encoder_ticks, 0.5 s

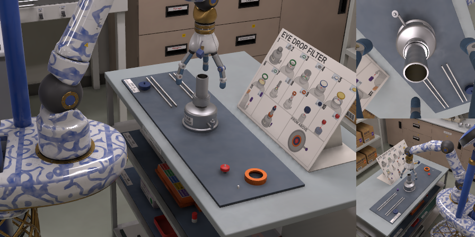R joints -26 22 -1 96 1 62 -106, 480 196 175, 1 0 -100, -65 76 0, 135, tips 0 -74 147, 66 38 147, -66 38 148. Torso joints 488. Base. Camera 103 -1398 949, 16 86 -49, 98 -17 2
1750,2297,2032,3143,2055,2748,841,135,0,-74,147,66,38,147,-66,38,148,488,0,0,2048

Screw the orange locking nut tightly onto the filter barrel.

1873,2275,2019,3133,2058,2784,636,99,0,-61,147,47,27,147,-48,27,147,488,0,0,2048
